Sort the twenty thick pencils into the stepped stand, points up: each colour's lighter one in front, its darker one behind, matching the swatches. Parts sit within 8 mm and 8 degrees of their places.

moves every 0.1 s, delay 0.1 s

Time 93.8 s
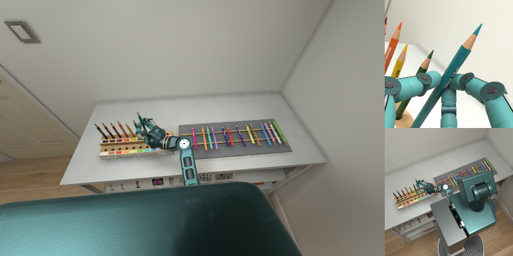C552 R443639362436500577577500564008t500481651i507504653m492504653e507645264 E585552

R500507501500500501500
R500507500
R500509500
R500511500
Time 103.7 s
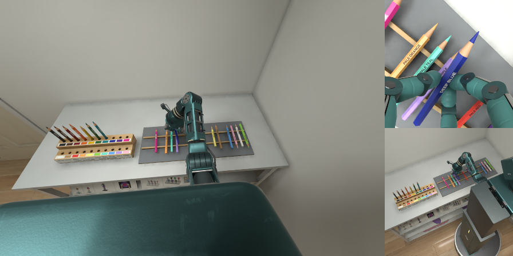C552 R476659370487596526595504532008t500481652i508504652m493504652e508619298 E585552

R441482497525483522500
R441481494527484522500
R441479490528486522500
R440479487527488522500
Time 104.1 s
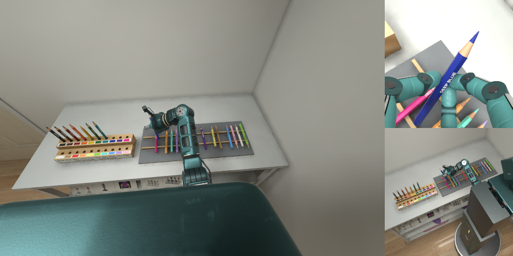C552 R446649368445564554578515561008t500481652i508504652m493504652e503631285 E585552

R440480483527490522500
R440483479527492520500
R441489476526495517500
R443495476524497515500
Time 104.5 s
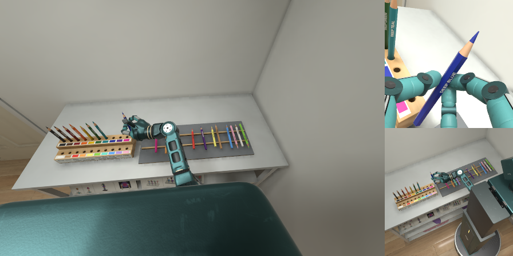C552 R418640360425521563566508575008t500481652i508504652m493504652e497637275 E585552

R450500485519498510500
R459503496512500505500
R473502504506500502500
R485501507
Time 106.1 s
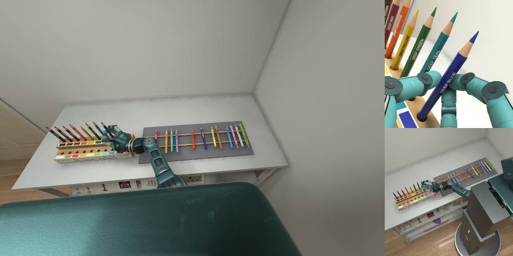C552 R398650358423502564564501577008t500481652i508504652m492504652e485630280 E585552

R500511500
R500506500
hold
hold
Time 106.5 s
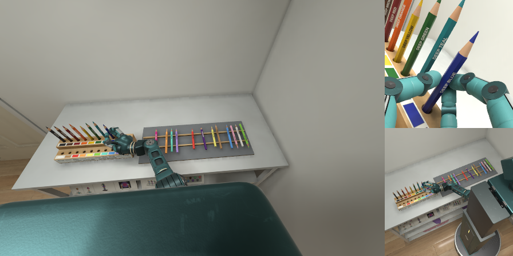C552 R398653358423502564564501577008t500481652i508504652m492504652e485629281 E585552

hold
Rt500490500i499500501m501500500
Rt500485499
Rt500485499
Rt500496500
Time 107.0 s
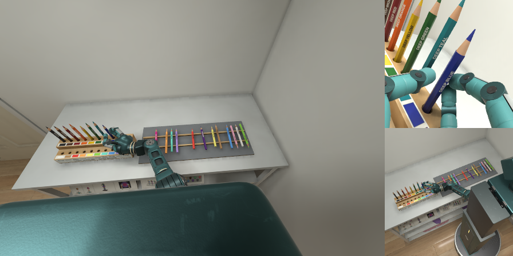C552 R398654358423502564564501577017t500468651i508504653m492504653e485629281 E585552

Rt500505501i500500499
Rt500508501
hold
hold
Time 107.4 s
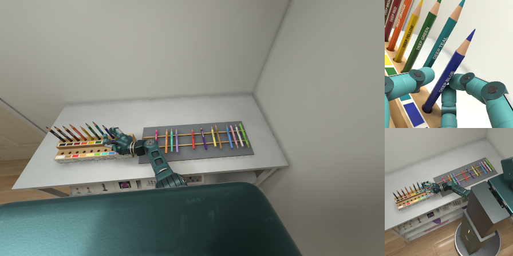C552 R398654358423502564564501577014t500473652i508505653m492504653e485629281 E585552

hold
R504499497
R508499495
R513498491
R520495489499500500500
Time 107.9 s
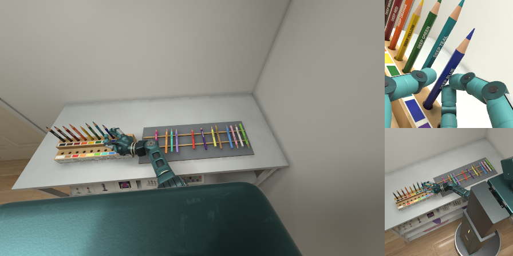C552 R401653357423502564564501577013t500474652i508505653m493504653e488634277 E585552

R533490498495499497500
R545486510490497494500
R555491519484498491500
R561499524480501487500
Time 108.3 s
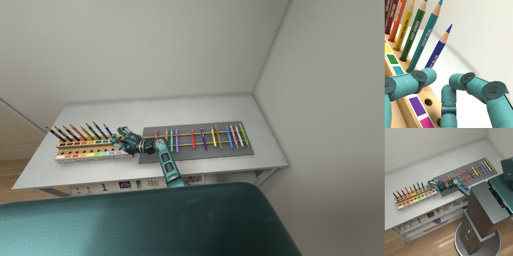C552 R414650357422511562563504578013t500474652i508505653m493504653e496638274 E585552

R563506525478503484500
R564511522477505483500
R565511519476508482500
R565510516476510481500
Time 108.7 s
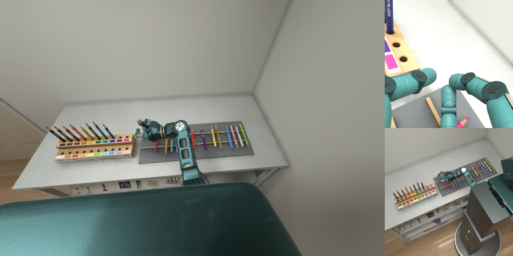C552 R445654367434551555569515571013t500474652i508505653m493504653e507633284 E585552

R566508513476511481500
R566506510477513480500
R566504507477515479500
R566504503477516479500
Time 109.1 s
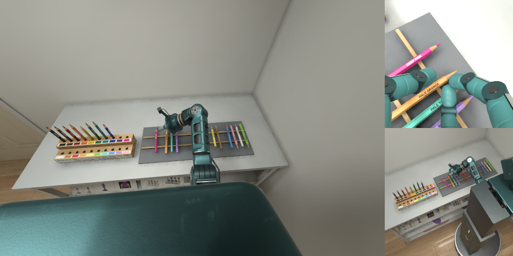C552 R475658372462584540585514551013t500474652i508505653m493504653e514624294 E585552

R567503500478517479500
R566502497480518479500
R561503495482518480500
R553506494485516483500
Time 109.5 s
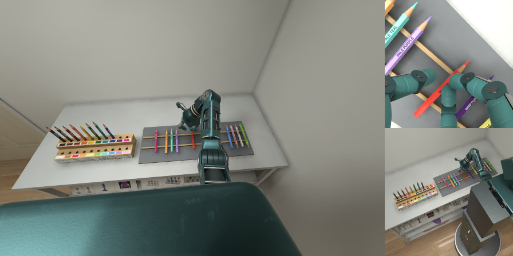C552 R505660370498599515597498524013t500474652i508505653m493504653e520613302 E585552

R534512495491511489500
R516516497496505494500
R505511499
hold
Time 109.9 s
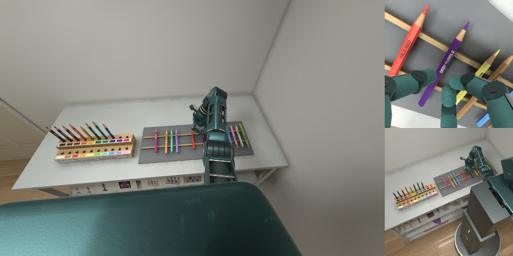C552 R519666368514599501598486512013t500474652i508505653m493504653e522610304 E585552

hold
hold
R499508501500499500500
R499514502500498500500
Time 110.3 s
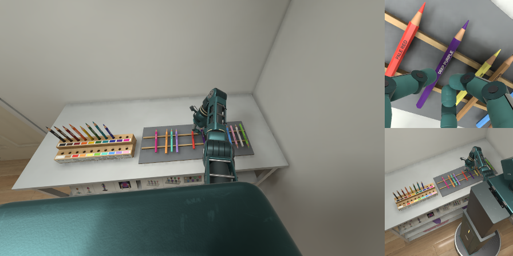C552 R519666368514599502598486512013t500474652i508505653m493504653e522610304 E585552

R500515502
R501514501
R502511500
R502508500
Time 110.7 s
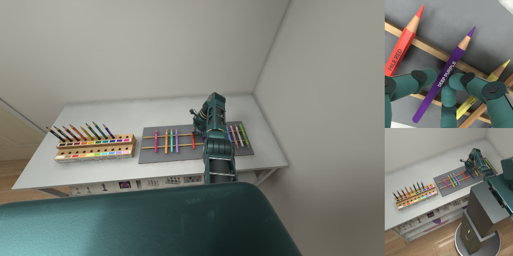C552 R519673369514599502598486514013t500474652i508505653m493504653e522608305 E585552

R501505500
R500503500
hold
hold
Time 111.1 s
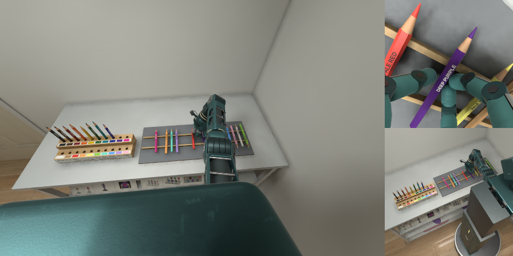C552 R519675369514599502598486514013t500474652i508505653m493504653e522608305 E585552

hold
Rt500506501
hold
Rt500505500
Rt500504499
Rt500505499i499499500
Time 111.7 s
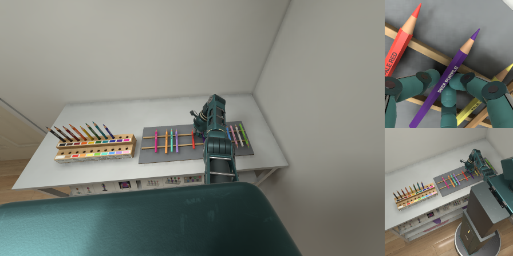C552 R519675369514599502598486514010t500479653i508505653m493504653e522608305 E585552

Rt500506498i498499499
Rt500506497i497498499m501499499
Ri496498499
Rt500505497i495497498m502499498
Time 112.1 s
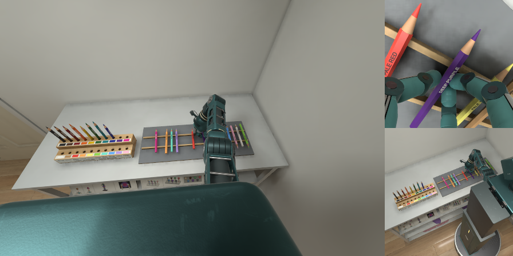C552 R519675369514599502598486514009t500481653i508505653m492504653e522608305 E585552

hold
hold
R499493500
R497485500501500501500
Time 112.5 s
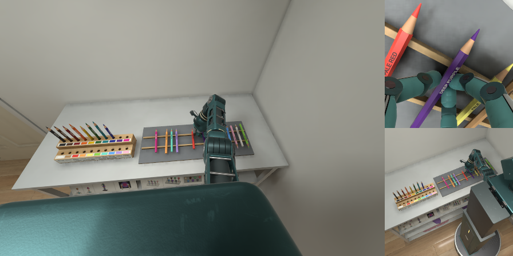C552 R519675369514599502598486514008t500481652i507504653m492505652e522608305 E585552

R489477502503498503500
R479473505507495506500
R460476508514490512500
R444482510521485517500
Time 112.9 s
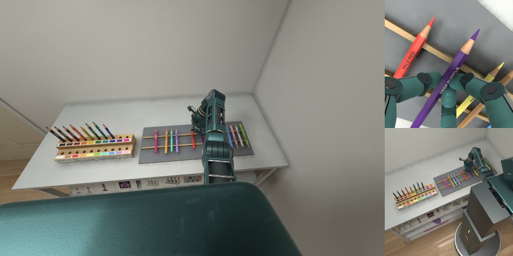C552 R512664371506599511598492518008t500481652i507504653m492505652e519614301 E585552

R436484508525484519500
R434484505527484520500
R433483500528485520500
R433483496529487520500
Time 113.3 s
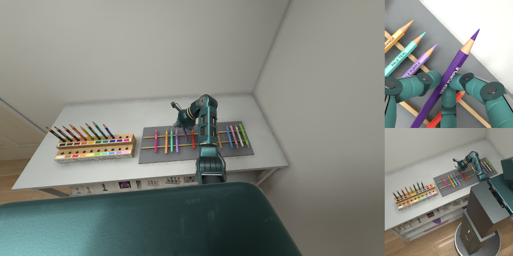C552 R483656375473585545591507541008t500481652i507504653m492505652e514627291 E585552

R434483491530489520500
R435482487530491519500
R436480484529493518500
R437479481528495518500
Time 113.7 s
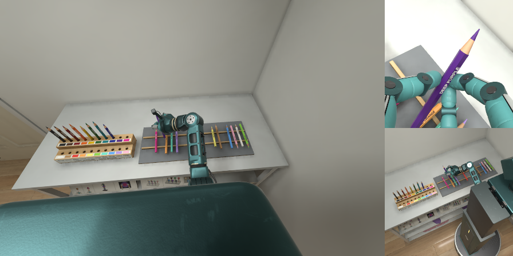C552 R453647371445548568580509559008t500481652i507504653m492505652e507638277 E585552

R442479478527497516500
R448480478524499513500
R461484482518500509500
R476490488511500505500
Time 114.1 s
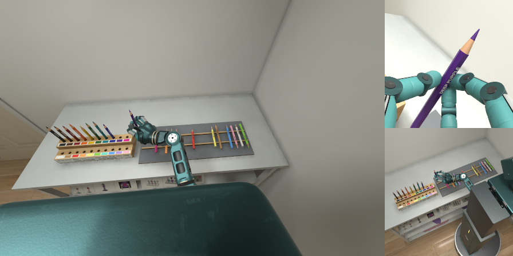C552 R428637362436507577577503564008t500481652i507504653m492505652e500643267 E585552

R489495494505499502500
hold
hold
R501500500500500500500
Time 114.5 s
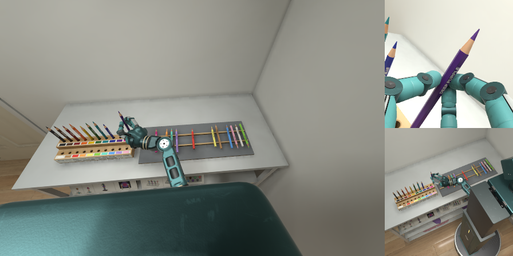C552 R424635360436500577577500564008t500481652i507504653m492505652e499643266 E585552

B499500500
B490500500
B477500500
B467500501
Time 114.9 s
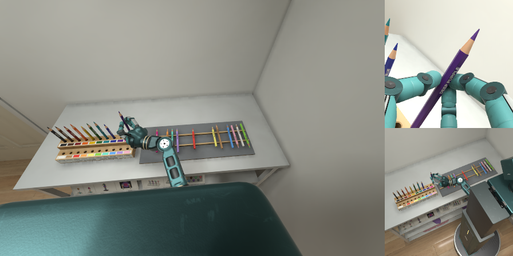C552 R423634360436500577577501564008t500481652i507504653m492505652e499643266 E585552

B467500501
R497501500 B477500500
hold
hold
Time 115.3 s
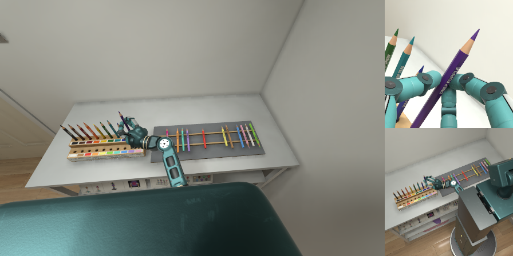C552 R425635360436500577577500564008t500481652i507504653m492505652e501643267 E585552

hold
hold
hold
hold
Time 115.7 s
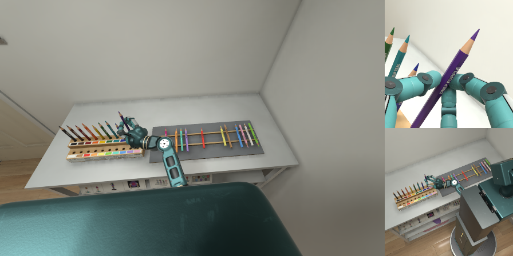C552 R424635360436500577577500564008t500481652i507504653m492505652e499643266 E585552

hold
hold
hold
hold
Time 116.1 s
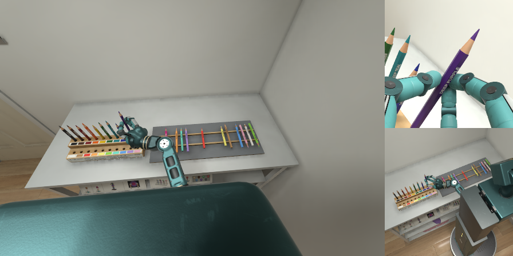C552 R424635360436500577577500564008t500481652i507504653m492505652e499643266 E585552

R497503499
R495505499
R496506499
R497506499
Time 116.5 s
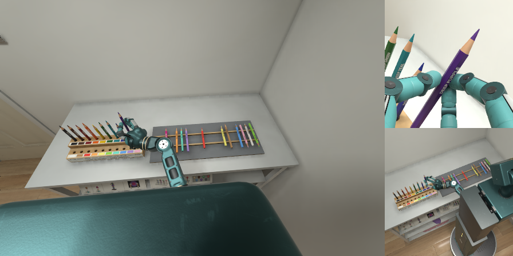C552 R422637360436500577577500564008t500481652i507504653m492505652e499643266 E585552

R498505499
hold
hold
hold
R500507502502500501500
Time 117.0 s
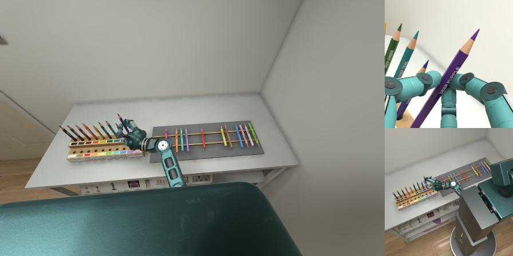C552 R422638360436500577577500564008t500481652i507504653m492505652e499643266 E585552

R500513503504500501500
R500512502
R500509501
R500509500
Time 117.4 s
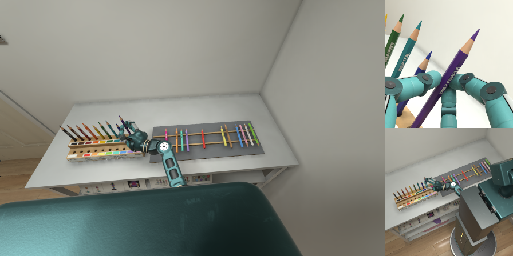C552 R422642360436497577577499564008t500481652i507504653m492505652e499643267 E585552

R500510500
R500512500
R500513500
R500513500
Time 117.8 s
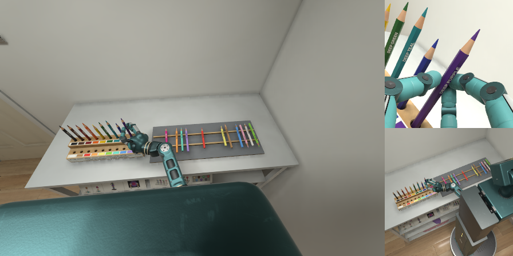C552 R422647361436497577577499564008t500481652i507504653m492505652e498643267 E585552

R500511500
R500506499
hold
hold
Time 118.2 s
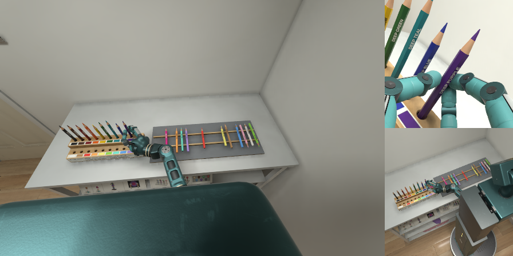C552 R422651360436497577577499564008t500481652i507504653m492505652e498642267 E585552

hold
Rt500493500i500500499m501499501
Rt500490500i500500498m502499501
Rt500488499i500500497
R500500500500500501500t500495500i500500499m501499500
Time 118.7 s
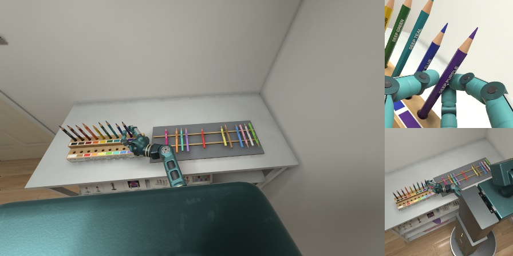C552 R422651360436497577577499564013t500474652i508504652m492504653e498642267 E585552

Rt500502501i500500501m500500499
Rt500505501
hold
hold
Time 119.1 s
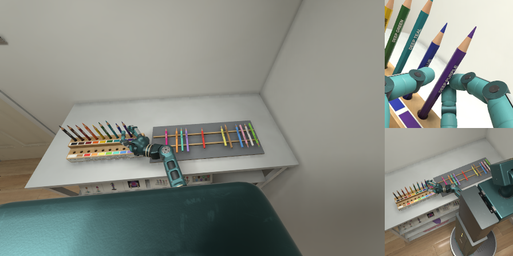C552 R422651360436496577577499564013t500474652i508505653m493504653e498642267 E585552

hold
R505500496
R510499491
R517498486498500499500
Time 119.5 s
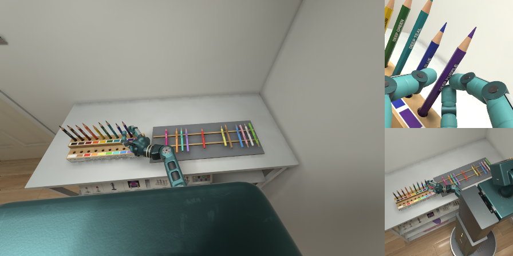C552 R424651358436497577577499564013t500475652i508505653m492504653e500644265 E585552

R522497486495499498500
R523500497488499495500
R522504510481499492500
R521508517476500489500
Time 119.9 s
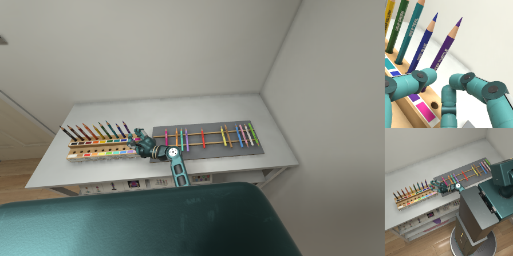C552 R434652357435515575576505565013t500475652i508505653m492504653e504646263 E585552

R520509520473501486500
R520510519472503484500
R520509517471506483500
R521507514470509482500
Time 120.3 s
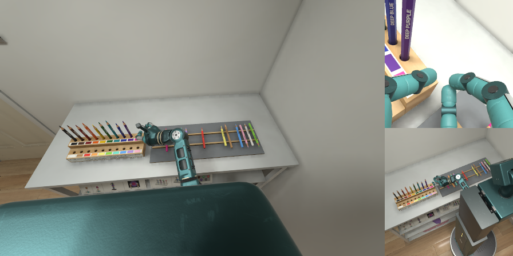C552 R442657364444552564580512559013t500475652i508505653m492504653e504641272 E585552

R521505511471510482500
R521504507472512481500
R522502504473514480500
R523500500474516480500
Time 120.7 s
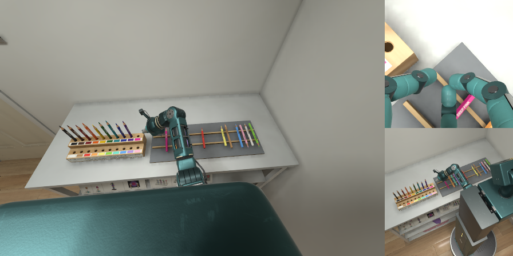C552 R454660368477590536593508537013t500475652i508505653m492504653e499625291 E585552

R523500497475516480500
R522502494478516481500
R520504493483514483500
R513510495490509489500
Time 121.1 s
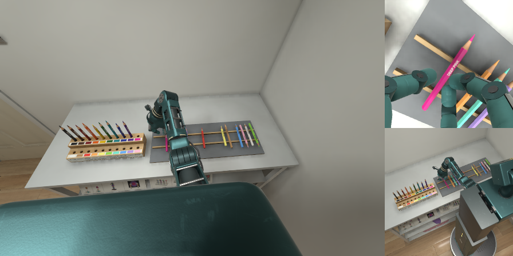C552 R463661365507599508598492516013t500475652i508505653m492504653e495614299 E585552

R507515498496503495500
R503511499499501499500
hold
hold
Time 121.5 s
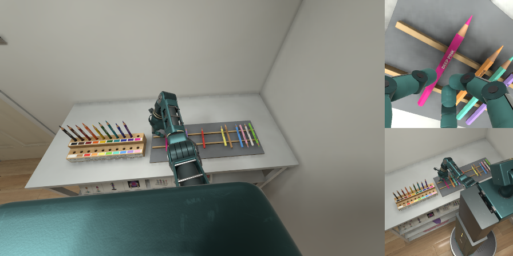C552 R466666364514599501598486511013t500475652i508505653m492504653e494609302 E585552

R499507501501498500500
R500513501
R501515501500498501500
R502514501500499501500
